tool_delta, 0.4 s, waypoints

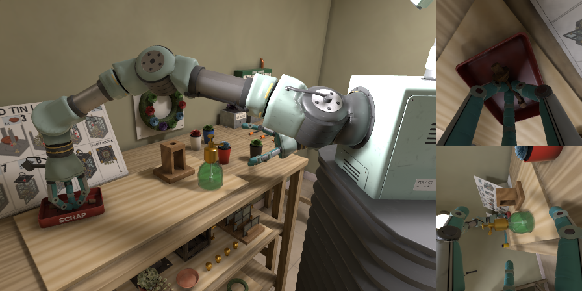R 113 330 796, -98 21 -2, 19 85 -50, 142, tips 0 -82 147, 71 41 146, -71 41 146. L -387 417 597, 0 100 0, -52 0 86, 3, tips 0 12 146, 8 -4 145, -7 -4 145. Base. Camera 450, 1 37 93, 100 -2 0

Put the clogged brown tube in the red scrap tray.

R500500500t500500500i500500500m501500500 L500500502500500500497t501487493i496508496m502509496 B500500500
